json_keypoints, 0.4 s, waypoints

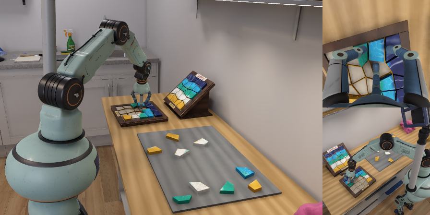R 393 548 47, 3 31 -95, 76 -63 -18, 52, tips 0 -34 146, 30 17 147, -29 17 146. Base. Camera 49 -1074 654, 26 90 -36, 96 -27 1
{"arm": {"points": [389.5, 511.1, 160.6, 365.8, 570.7, 53.0, 420.4, 525.6, 40.0], "thumb": [0.0, -33.7, 146.4], "index": [29.6, 17.4, 146.6], "middle": [-29.3, 16.9, 146.4]}, "base": [0.0, 0.0, 0.000]}

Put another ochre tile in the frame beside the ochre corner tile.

{"arm": {"points": [389.7, 509.7, 175.6, 365.9, 569.4, 68.1, 420.6, 524.1, 55.0], "thumb": [0.0, -34.3, 146.4], "index": [29.7, 17.0, 146.5], "middle": [-29.0, 16.6, 146.4]}, "base": [-0.2, -0.2, 0.000]}
